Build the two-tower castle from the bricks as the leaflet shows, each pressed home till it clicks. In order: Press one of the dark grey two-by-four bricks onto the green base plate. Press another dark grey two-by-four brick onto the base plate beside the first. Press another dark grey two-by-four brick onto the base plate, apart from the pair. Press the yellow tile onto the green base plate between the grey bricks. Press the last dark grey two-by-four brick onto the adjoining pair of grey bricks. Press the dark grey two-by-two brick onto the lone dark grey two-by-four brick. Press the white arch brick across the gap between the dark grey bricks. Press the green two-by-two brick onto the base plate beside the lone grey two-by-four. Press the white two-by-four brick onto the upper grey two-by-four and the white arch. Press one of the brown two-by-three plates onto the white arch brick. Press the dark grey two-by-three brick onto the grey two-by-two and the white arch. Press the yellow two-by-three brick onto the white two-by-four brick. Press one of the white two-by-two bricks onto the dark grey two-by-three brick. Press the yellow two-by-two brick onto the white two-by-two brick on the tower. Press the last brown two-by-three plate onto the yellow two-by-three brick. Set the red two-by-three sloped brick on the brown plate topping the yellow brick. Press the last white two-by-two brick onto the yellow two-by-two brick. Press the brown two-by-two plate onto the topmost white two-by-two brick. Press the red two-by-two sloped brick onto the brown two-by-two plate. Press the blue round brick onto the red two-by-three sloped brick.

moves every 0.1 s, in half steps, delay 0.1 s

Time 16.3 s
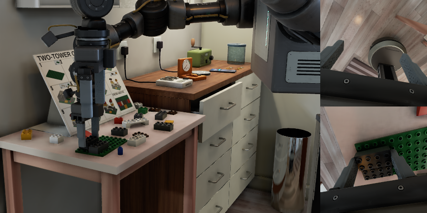C513 R445598557500600500540500592063e491503589 L463546461500600500508500600110e503459418

R504518498
R500518500
R500524500
R500528500
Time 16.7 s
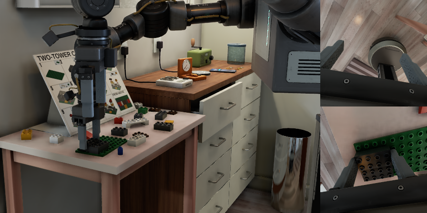C513 R445599557500600500540500591063e491504589 L464546461500600500508500600110e503459418

R500530500
hold
hold
hold
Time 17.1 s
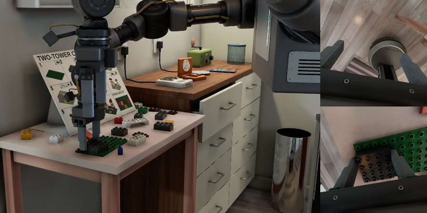C513 R445600557500600500540500592063e491505589 L464546461500600500508500600110e503460418

hold
hold
R501524502498500501500
hold
